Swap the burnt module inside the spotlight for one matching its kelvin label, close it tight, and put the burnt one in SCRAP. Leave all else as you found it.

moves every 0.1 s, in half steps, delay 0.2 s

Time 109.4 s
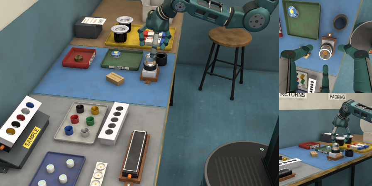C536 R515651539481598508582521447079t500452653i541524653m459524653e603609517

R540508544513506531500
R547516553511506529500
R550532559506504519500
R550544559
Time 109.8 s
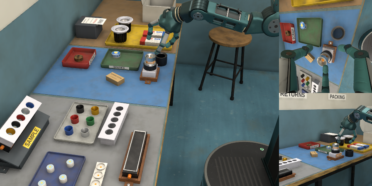C536 R522651547459589518572544446079t500452653i542524653m459524653e621613516

R538546546502500500500
R521540526
R507524511
hold
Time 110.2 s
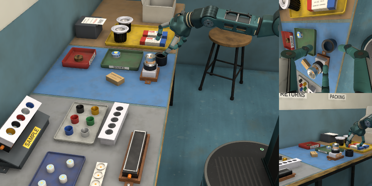C536 R531660558454587520569549446079t500452653i542524653m459524653e631613514

R500500500
hold
hold
hold
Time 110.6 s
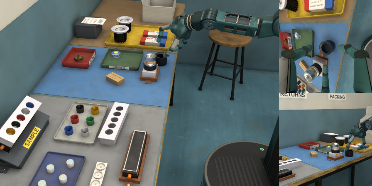C536 R531662559455587521569549446079t500452653i542524653m459524653e631613514

hold
R500500500
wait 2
R496500502496506498500t500505500i496497500m505497500
R492502503491514493500
R485504505487520489500t500505500i496497500
R485506507484524484500t500501500i499500500m501499500
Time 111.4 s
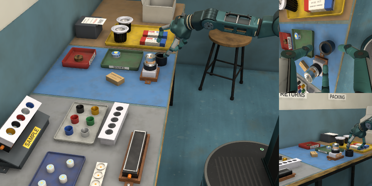C536 R531662559456587521568548445078t500453653i541524653m459523653e630613514

R485504507482526484500t500506499i493496499m507496498
R487504505482528484500t500503500i498499500m502499500
R487506505484528484500t500505499i494497499m506496499
R487506505484528482500t500499500i501500500m498501500
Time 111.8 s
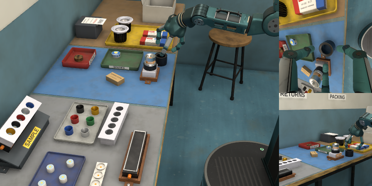C536 R529663560467593517562534429067t500458652i537521652m464521653e621613517

R489506505482528482500t500499500m498501500
R491508505482528484500
R493510505482528484500
R494510503482526482500
